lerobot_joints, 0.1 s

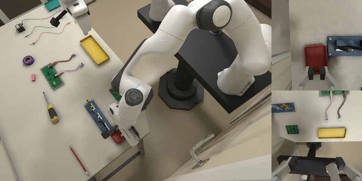R joints 18 12 1 90 2 74 -162, 665 -144 317, 6 6 -100, 1 -100 -6, 80. L joints -125 -48 127 104 58 34 -24, 754 282 49, 35 2 -93, 6 -100 0, 13. Camera 770 534 935, -19 -40 -90, -84 55 -6
{"right_j1.pos": 18.5, "right_j2.pos": 12.1, "right_j3.pos": 0.7, "right_j4.pos": 89.6, "right_j5.pos": 1.9, "right_j6.pos": 74.2, "right_j7.pos": -161.8, "right_grip.pos": 100, "left_j1.pos": -124.9, "left_j2.pos": -47.6, "left_j3.pos": 127.0, "left_j4.pos": 104.5, "left_j5.pos": 57.9, "left_j6.pos": 33.7, "left_j7.pos": -24.1, "left_grip.pos": 16}

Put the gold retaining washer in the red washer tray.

{"right_j1.pos": 18.5, "right_j2.pos": 12.1, "right_j3.pos": 0.7, "right_j4.pos": 89.6, "right_j5.pos": 1.9, "right_j6.pos": 74.2, "right_j7.pos": -161.8, "right_grip.pos": 100, "left_j1.pos": -125.1, "left_j2.pos": -47.8, "left_j3.pos": 127.3, "left_j4.pos": 104.4, "left_j5.pos": 58.2, "left_j6.pos": 33.5, "left_j7.pos": -24.2, "left_grip.pos": 0}
